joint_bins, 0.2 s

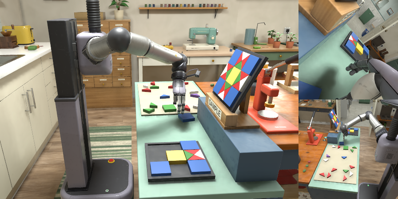R joints 132 61 33 105 -103 -93 136, 440 -380 875, 0 0 -100, -18 -98 0, 70, tips 13 -2 105, 20 81 106, 5 80 106, -8 33 56. Torso joints 701. Base. Camera 251 -1303 1269, 6 93 -36, 100 -6 0

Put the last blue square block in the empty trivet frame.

118 122 135 132 115 143 111 220 128 128 128 128 128 128 128 128 128 128 128 128 128 128 128 128
